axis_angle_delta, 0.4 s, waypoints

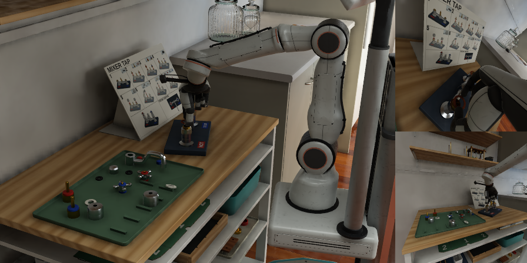R 515 -161 106, 0 0 -100, 32 -95 0, 16, tips 25 39 155, 24 92 156, 9 62 95, -14 59 85, -30 57 77. Base. Camera 106 1601 857, 19 -90 -40, -98 -21 1

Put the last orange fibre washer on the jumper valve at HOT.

position: -0.1 0.0 -2.0; gripper: 0.2; thumb: 0.0 0.3 -0.1; index: 0.0 -0.3 -0.1; middle: 0.0 0.0 0.0; ring: 0.0 0.0 -0.1; little: 0.0 0.0 0.0
base: 0.0 0.0 0.0
